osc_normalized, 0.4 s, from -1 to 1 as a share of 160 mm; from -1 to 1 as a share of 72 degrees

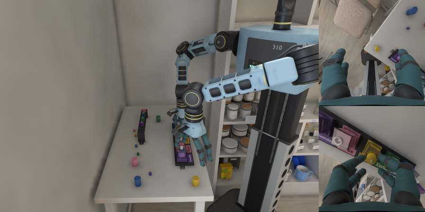R 296 -306 92, 0 0 -100, -11 -99 0, 29, tips 18 -22 131, 19 23 131, -19 22 131, -19 -22 131. L 520 0 242, 0 0 -100, 0 -100 0, 112, tips 19 66 131, 19 -66 131, -19 -66 131, -19 66 131. Base. Camera 958 430 741, -51 -73 -46, -81 59 -4

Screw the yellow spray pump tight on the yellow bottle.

[0.050, -0.083, -0.002, 0.004, 0.001, 0.693, 0.49, 0.000, 0.000, 0.000, 0.000, 0.000, 0.000, 0.000, 0.000, 0.000, 0.000, 0.000, 0.000, 0.000, 0.000, 0.000, 0.000, 0.000, 0.000, -1.00, 0.000, 0.000, 0.000, 0.000, 0.000, 0.000, 0.000, 0.000, 0.000, 0.000, 0.000, 0.000, 0.000, 0.000, 0.000]
